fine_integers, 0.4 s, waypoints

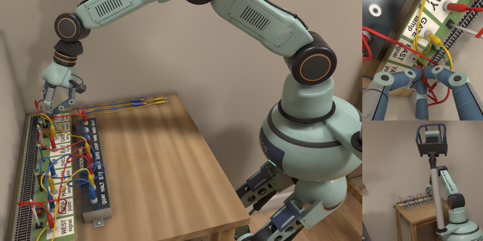R 673 -163 95, 39 6 -92, 92 7 39, 5, tips 0 -10 145, 9 4 146, -11 5 146. Base. Camera 557 744 612, -24 -80 -55, -96 29 0
67338,-16277,9477,19311,20975,4584,535,0,-1007,14503,914,415,14569,-1095,470,14574,0,0,0

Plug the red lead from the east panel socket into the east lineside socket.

67203,-16028,8877,19308,20980,4579,0,0,22,13976,-1073,-485,13272,968,-436,13209,26,-46,-2
